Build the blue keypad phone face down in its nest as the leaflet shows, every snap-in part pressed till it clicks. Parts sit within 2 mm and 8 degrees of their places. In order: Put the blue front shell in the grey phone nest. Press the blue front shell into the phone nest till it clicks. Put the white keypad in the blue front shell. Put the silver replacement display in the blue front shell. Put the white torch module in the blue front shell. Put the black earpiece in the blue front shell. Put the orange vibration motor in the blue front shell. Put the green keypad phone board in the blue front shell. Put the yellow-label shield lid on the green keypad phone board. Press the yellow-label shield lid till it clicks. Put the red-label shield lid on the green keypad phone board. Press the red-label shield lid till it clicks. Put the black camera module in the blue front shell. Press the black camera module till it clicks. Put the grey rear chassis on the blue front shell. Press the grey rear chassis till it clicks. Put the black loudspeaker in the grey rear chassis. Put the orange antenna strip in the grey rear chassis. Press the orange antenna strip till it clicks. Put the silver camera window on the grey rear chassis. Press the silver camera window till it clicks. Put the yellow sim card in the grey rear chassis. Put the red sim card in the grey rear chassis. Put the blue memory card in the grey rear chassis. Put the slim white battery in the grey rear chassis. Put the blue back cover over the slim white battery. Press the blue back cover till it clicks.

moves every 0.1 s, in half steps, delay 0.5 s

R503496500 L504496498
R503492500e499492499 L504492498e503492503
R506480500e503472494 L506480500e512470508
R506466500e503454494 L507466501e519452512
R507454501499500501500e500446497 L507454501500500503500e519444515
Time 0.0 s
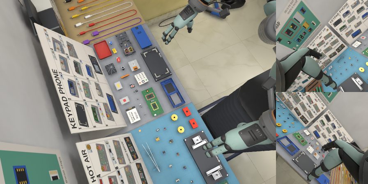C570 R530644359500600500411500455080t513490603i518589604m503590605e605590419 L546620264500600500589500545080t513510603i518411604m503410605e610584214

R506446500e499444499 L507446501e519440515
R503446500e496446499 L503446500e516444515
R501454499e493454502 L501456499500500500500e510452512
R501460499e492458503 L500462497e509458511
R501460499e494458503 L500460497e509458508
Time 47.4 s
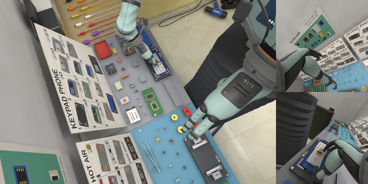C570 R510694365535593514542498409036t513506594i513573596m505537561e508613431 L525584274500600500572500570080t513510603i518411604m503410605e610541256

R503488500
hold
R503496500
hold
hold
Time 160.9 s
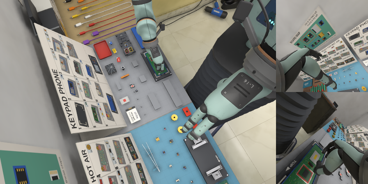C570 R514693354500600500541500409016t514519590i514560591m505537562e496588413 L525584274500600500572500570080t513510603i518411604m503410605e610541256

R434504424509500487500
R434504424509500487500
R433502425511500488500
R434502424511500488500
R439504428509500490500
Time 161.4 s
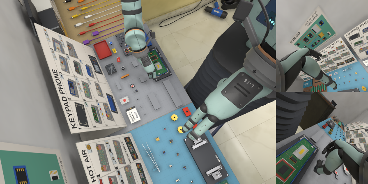C570 R504694343507600505542502409013t514521590i514557591m505537562e492588400 L525584273500600500572500570080t513510603i518411604m503410605e610541256

R453502444507500493500
R470502465504500496500
R487500485
hold
hold
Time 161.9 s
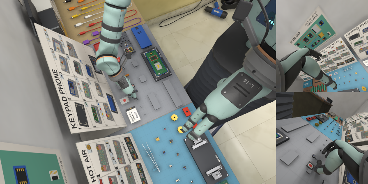C570 R485695323521597515543505410013t514521591i514558592m505536563e492597374 L525584274500600500572500570080t513510603i518411604m503410605e610541256

hold
hold
hold
R512504505
R519510509
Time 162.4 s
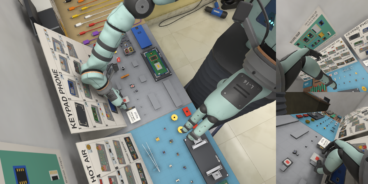C570 R477696314526595519543506410013t514521591i514558592m505536563e496607362 L525584273500600500572500570080t513510603i518411604m503410605e610541256

R515508508
R507504504
R504502501
R503502500
hold
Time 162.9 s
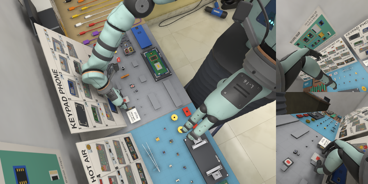C570 R478697314526595518543506410013t514521591i514558592m505536563e496607363 L525584273500600500572500570080t513510603i518411604m503410605e610541256

hold
Rt500503500i500497500
Rt500505500i501495500
Ri501495500
Rt499500499i500498499
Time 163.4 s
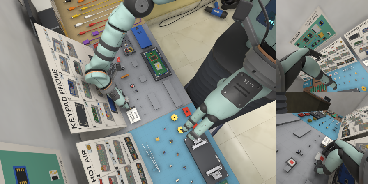C570 R480699315526595518543506410013t514521591i514558592m505536563e496608363 L525584274500600500572500570080t513510603i518411604m503410605e610541256

Rt499502499i500497498m500500498
Rm500500497
Rt500502499
Rm500500497
hold
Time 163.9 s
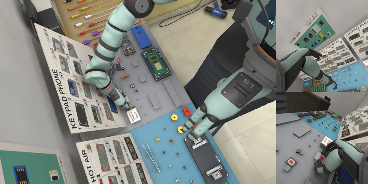C570 R479699315525595518543506410011t515522591i515556593m505536563e496608363 L525584274500600500572500570080t513510603i518411604m503410605e610541256

R504496501
R504488501
R503480500
R506472503
R507466507
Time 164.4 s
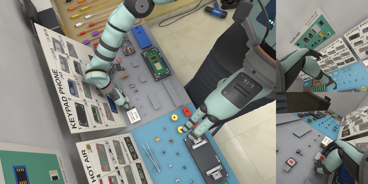C570 R479699315525595518543506410012t515522590i514556592m505537559e496608363 L525584274500600500572500570080t513510603i518411604m503410605e610541256

R514470518499500499500
R521480527
R524488536
R526494540499500499500
R533496547
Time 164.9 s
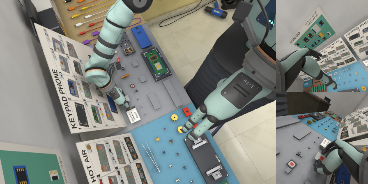C570 R480695315525595518543506410012t515522591i514556592m505537558e495604364 L525584273500600500572500570080t513510603i518411604m503410605e610541256

R541496559499502499500
R547496573497502497500
R555496582497500497500
R558496585497500497500
R558496585497500497500
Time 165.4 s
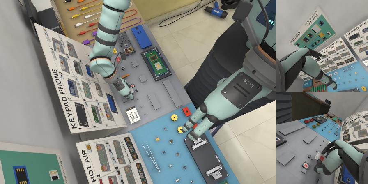C570 R485692324526595517543504410012t515522591i514556592m505537558e492596373 L525584274500600500572500570080t513510603i518411604m503410605e610541256

R553496581497500497500
R547498573
R540498558500500497500
R532498545
R527502538499500499500
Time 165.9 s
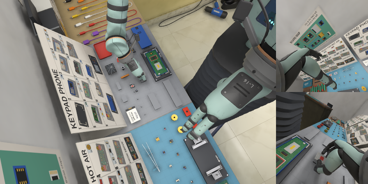C570 R499692345527595514542501409012t515522590i514556592m505537558e491589393 L525584274500600500572500570080t513510603i518411604m503410605e610541256

R523506534
R518510525
R512512514
R506506505
hold
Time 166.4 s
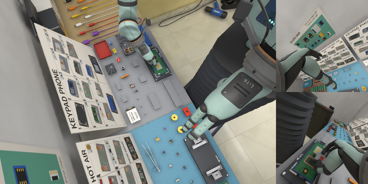C570 R510692362528595512541499409012t515522590i514556592m505537558e494587408 L525584274500600500572500570080t513510603i518411604m503410605e610541256

hold
hold
R500500500504500490500
R499502499505498483500
R501502499504498487500
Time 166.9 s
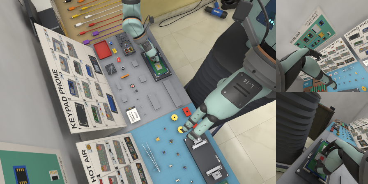C570 R513695367529595512541499409012t515522590i514556592m505537558e495589412 L525584274500600500572500570080t513510603i518411604m503410605e610541256

R503502500i501498499m500500499
R503500500t500501500i500499500m500500499
Rt500499500i500501500m500500501
Rt500498500m500500501
Rt500497500i500503500
Rt499497500i499504500m500500502
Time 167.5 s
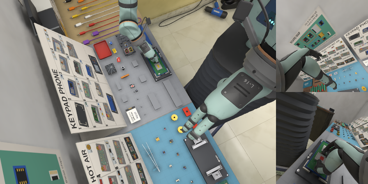C570 R513695366537592514542497409012t515522590i514556592m505537558e494591409 L525584274500600500572500570080t513510603i518411604m503410605e610541256

Rm500500503
Rm500500503
hold
R499492499m500500501
R493486496
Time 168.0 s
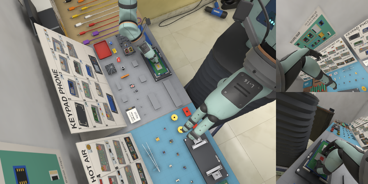C570 R513696366537592514542497409014t515520590i514557592m505537558e494591409 L525584274500600500572500570080t513510603i518411604m503410605e610541256

R491486495
R490488493
R493492496
hold
hold
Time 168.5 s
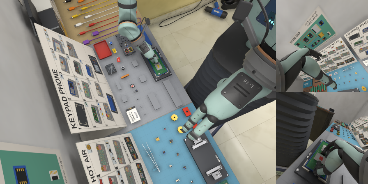C570 R512695366537592514542497409018t514518590i514561592m505536562e494591409 L525584274500600500572500570080t513510603i518411604m503410605e610541256

hold
R504498501496500507500t501505500i501494500
R507498501494500516500
R509498502491502524500i501494500
R510500504487502532500t500502500i501495500
R510500504486502533500
